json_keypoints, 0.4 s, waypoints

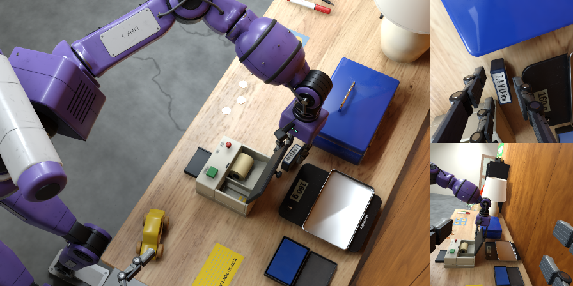R 566 -37 417, 18 98 -7, 98 -18 -4, 128. L 572 477 50, -2 -12 -99, 99 -12 0, 38. Camera 770 -310 1470, -24 44 -87, 87 48 1
{"right": {"points": [544.1, -154.6, 425.8, 492.9, -23.4, 420.4, 638.2, -50.3, 414.4]}, "left": {"points": [573.9, 491.6, 168.9, 600.1, 473.3, 49.7, 543.0, 480.3, 50.0]}}

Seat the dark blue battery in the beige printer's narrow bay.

{"right": {"points": [543.6, -154.6, 426.1, 492.3, -23.4, 420.6, 637.7, -50.2, 414.8]}, "left": {"points": [571.9, 490.7, 169.8, 581.0, 475.5, 50.7, 561.1, 477.9, 50.6]}}
